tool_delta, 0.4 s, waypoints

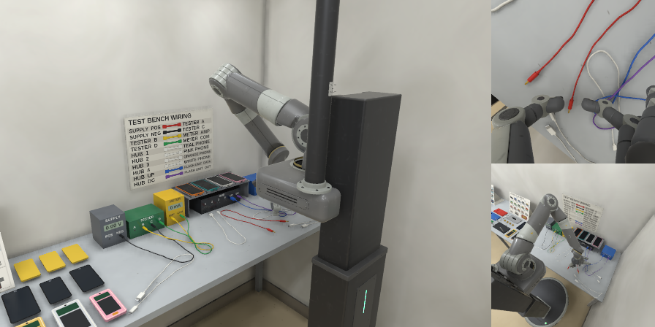R 136 664 1428, -1 100 5, -7 -5 100, 28, tips 0 -27 158, 30 125 157, 0 24 160, -30 124 157. Base. Camera 721, 0 30 96, 100 -1 0

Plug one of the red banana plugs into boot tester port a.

R478507504499499506501t500500500i500501500m500501500r500500500 B500500500
